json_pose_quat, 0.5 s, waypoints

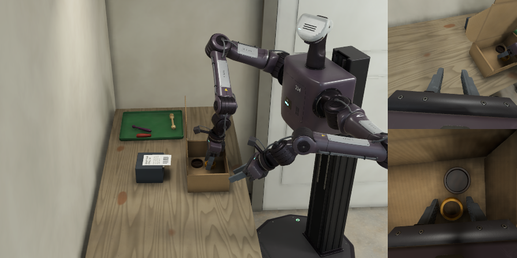R 469 -84 22, 24 -8 -97, -29 -96 0, 57. L 505 284 214, 57 -51 -64, -67 -74 0, 36. Base. Camera 1085 1585 1241, -27 -82 -51, -95 32 -1
{"right": {"position": [0.469, -0.084, 0.022], "rotation": [0.020, 0.981, -0.144, 0.127], "gripper": 0.057}, "left": {"position": [0.505, 0.284, 0.214], "rotation": [0.153, 0.846, -0.324, 0.396], "gripper": 0.036}, "base": [0.000, 0.000, 0.000]}

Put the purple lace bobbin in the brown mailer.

{"right": {"position": [0.469, -0.084, 0.044]}}
